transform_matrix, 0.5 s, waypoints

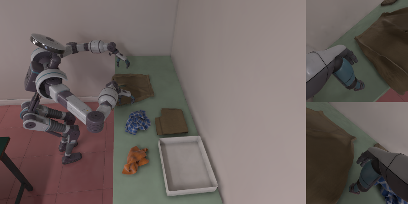R 630 -293 59, 0 0 -100, 97 -23 0, 88, tips 22 5 153, 29 114 155, 6 112 154. L 822 263 65, -1 0 -100, -84 54 0, 80, tips 21 -9 154, 30 -108 155, 6 -109 155. Base. Camera 137 -1584 1371, 38 62 -69, 88 -47 6
right matrix: 0.232 0.973 -0.002 0.630 0.973 -0.232 0.002 -0.293 0.001 -0.003 -1.000 0.059; gripper: 0.088; thumb: 0.022 0.005 0.153; index: 0.029 0.114 0.155; middle: 0.006 0.112 0.154
left matrix: -0.543 -0.840 -0.006 0.822 -0.840 0.543 -0.004 0.263 0.007 0.003 -1.000 0.065; gripper: 0.080; thumb: 0.021 -0.009 0.154; index: 0.030 -0.108 0.155; middle: 0.006 -0.109 0.155
base: 0.000 0.000 0.000

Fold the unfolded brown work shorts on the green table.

right matrix: 0.232 0.973 -0.003 0.646 0.973 -0.232 0.001 -0.292 0.001 -0.003 -1.000 0.083; gripper: 0.082; thumb: 0.022 0.007 0.154; index: 0.030 0.110 0.155; middle: 0.006 0.109 0.154
left matrix: -0.763 -0.646 -0.007 0.808 -0.646 0.763 0.001 0.248 0.005 0.005 -1.000 0.073; gripper: 0.075; thumb: 0.021 -0.010 0.154; index: 0.030 -0.105 0.155; middle: 0.006 -0.105 0.155
